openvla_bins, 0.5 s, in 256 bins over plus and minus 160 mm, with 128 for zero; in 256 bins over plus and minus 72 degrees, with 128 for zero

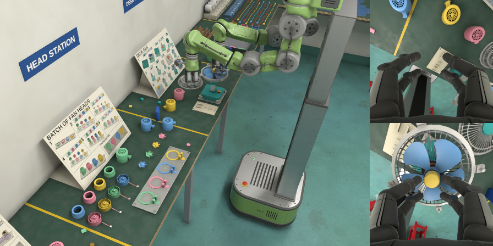R 194 -318 1966, -1 79 61, -21 -60 77, 34, tips 19 -25 146, 18 25 147, -18 25 146, -18 -25 147. L 32 -217 1789, -3 77 64, -13 -64 76, 39, tips 18 28 146, 18 -27 147, -18 -28 146, -18 28 147. Base. Camera 1197, 3 -77 -64

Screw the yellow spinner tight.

128 127 129 128 121 122 44 128 135 127 128 121 128 128 122 128 128 135 128 128 128 128 128 128 128 80 128 128 128 128 128 128 128 128 128 128 128 128 128 128 128
